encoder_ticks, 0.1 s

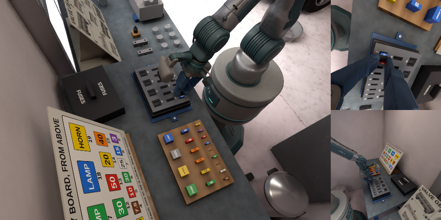R joints -17 -2 136 -4 31 103, 407 103 924, 26 4 -96, 96 13 26, 17. Torso joints 64. Camera 602 475 1524, -19 -45 -88, -96 26 7
1857,2030,3592,1997,2397,3215,17,64

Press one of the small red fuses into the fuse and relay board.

1859,2040,3599,1996,2382,3215,8,64
